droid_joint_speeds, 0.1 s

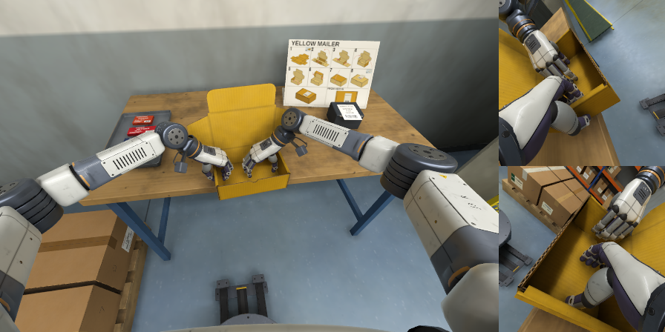R joints 71 23 -85 61 113 -66 -75, 594 -60 16, 0 1 -100, -20 98 1, 75, tips 17 -1 124, 21 90 125, 4 89 125, -12 91 122, -27 91 109. L joints 63 37 -74 87 91 -58 -38, 556 90 35, 0 1 -100, -19 98 1, 19, tips 15 -31 123, 20 -65 124, 4 -65 124, -12 -65 121, -28 -68 109. Torso joints 671. Base. Head -2 49. Camera 125 -2 580, 66 -2 -75, -3 -100 0

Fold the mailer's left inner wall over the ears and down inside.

[0.00, 0.01, 0.00, 0.02, 0.00, 0.01, 0.01, 0.37, 0.000, 0.000, 0.000, 0.000, 0.000, 0.000, 0.000, 0.000, 0.000, 0.000, 0.000, 0.000, 0.000, 0.000, 0.000, 0.00, 0.04, 0.02, 0.04, 0.02, -0.01, -0.01, 1.00, 0.000, 0.000, 0.000, 0.000, 0.000, 0.000, 0.000, 0.000, 0.000, -0.001, 0.016, -0.005, 0.000, 0.000, 0.000, 0.000, 0.000, 0.000, 0.00, 0.00, 0.00]
